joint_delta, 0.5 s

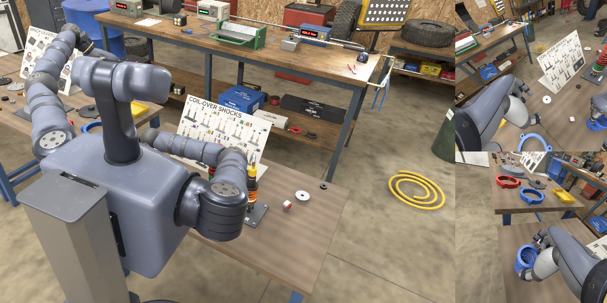R joints 70 -12 -92 80 52 -50 62, 388 309 876, -26 26 -93, 70 71 0, 46, tips 16 5 125, 15 88 126, 6 43 74, -10 40 66, -21 39 60. L joints 102 57 -83 38 122 -94 -35, 581 481 1122, -20 -34 -92, -87 50 1, 28, tips 15 -17 124, 15 -77 125, 6 -43 74, -10 -40 66, -21 -39 59. Torso joints 671. Base. Camera -372 -400 1687, 75 29 -60, 39 -92 5

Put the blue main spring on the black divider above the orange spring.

R489500493493492509498492t500506500i500495500m500500500r500500500l500500500 L500500500500500500500501t500500500i500500500m500499499r500500500l500500500 B500500500
